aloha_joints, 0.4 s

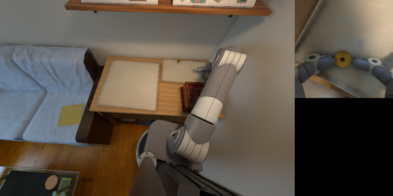R joints 14 63 -8 60 -10 68 -83, 738 -226 9, 0 0 -100, 74 67 0, 29, tips 0 -28 158, 30 124 158, 0 25 160, -30 123 158. Torso joints 700. Base. Camera 1 172 789, 44 11 -89, 24 -97 0
[0.250, 1.105, -0.141, 1.042, -0.179, 1.181, -1.454, 0.19, 0.000, -0.028, 0.158, 0.030, 0.124, 0.158, 0.000, 0.025, 0.160, -0.030, 0.123, 0.158, 0.700, 0.000, 0.000, 0.000]

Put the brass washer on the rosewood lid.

[0.249, 1.106, -0.143, 1.043, -0.173, 1.178, -1.456, 0.15, 0.000, -0.026, 0.157, 0.030, 0.119, 0.161, 0.000, 0.020, 0.159, -0.030, 0.120, 0.161, 0.700, 0.000, 0.000, 0.000]
